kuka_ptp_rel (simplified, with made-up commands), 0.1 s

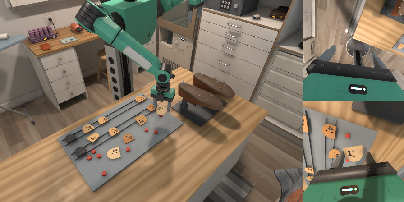R joints -51 137 23 98 -61 52 -78, 577 -387 108, 1 0 -100, 96 28 1, 59. L joints 121 46 -89 119 -59 100 -104, 416 184 371, 0 0 -100, 0 -100 0, 110. Torso joints 633. Base. Camera 985 -1010 797, -46 60 -65, 79 61 0

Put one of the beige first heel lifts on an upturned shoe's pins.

R: PTP_REL {A1 1.10, A2 -0.16, A3 -0.23, A4 0.38, A5 0.55, A6 0.70, A7 7.94}
R: GRIP(49.2)
L: PTP_REL {A1 -0.09, A2 0.03, A3 -0.06, A4 0.09, A5 -0.11, A6 -0.10, A7 0.01}
SET_torso({t1 1.1})
